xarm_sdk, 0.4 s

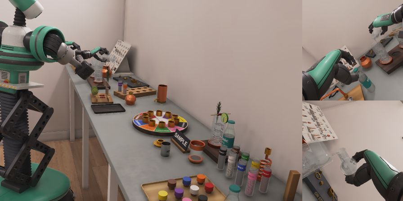R 715 -138 202, 61 -63 -48, 64 5 76, 48, tips 15 13 124, 24 76 125, 7 76 125, -10 43 56, -22 42 51. L 745 168 191, 32 -48 -82, -46 67 -58, 40, tips 15 -19 124, 24 -75 125, 6 -75 125, -10 -40 66, -21 -39 60. Base. Camera -1134 -1315 568, 88 37 -30, 41 -91 7
right.set_servo_cartesian([715.1, -138.1, 202.2, 122.2, 25.6, 59.7])
right.set_gripper_position(429)
right.move_thumb(15.4, 12.8, 124.4)
right.move_index(23.9, 76.2, 125.2)
right.move_middle(6.6, 76.2, 124.8)
right.move_ring(-10.2, 43.4, 55.8)
right.move_little(-22.1, 42.3, 50.8)
left.set_servo_cartesian([744.9, 167.8, 190.9, -144.8, -0.6, -146.0])
left.set_gripper_position(357)
left.move_thumb(15.2, -19.4, 124.0)
left.move_index(23.8, -74.6, 125.4)
left.move_middle(6.4, -74.7, 125.5)
left.move_ring(-9.9, -40.3, 66.3)
left.move_little(-21.2, -38.9, 60.0)
base.move(0.0, 0.0, 0.0)

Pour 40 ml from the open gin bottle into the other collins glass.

right.set_servo_cartesian([714.5, -138.0, 203.3, 121.5, 25.9, 59.4])
right.set_gripper_position(297)
right.move_thumb(16.8, 43.8, 117.4)
right.move_index(22.5, 64.1, 123.1)
right.move_middle(6.6, 60.5, 119.4)
right.move_ring(-10.3, 43.7, 55.6)
right.move_little(-21.7, 42.3, 50.7)
left.set_servo_cartesian([744.6, 167.9, 191.2, -144.8, -0.6, -146.0])
left.set_gripper_position(354)
left.move_thumb(14.8, -18.7, 124.1)
left.move_index(23.8, -74.3, 125.4)
left.move_middle(6.4, -74.4, 125.1)
left.move_little(-20.5, -39.0, 59.3)
base.move(0.0, 0.1, 0.0)
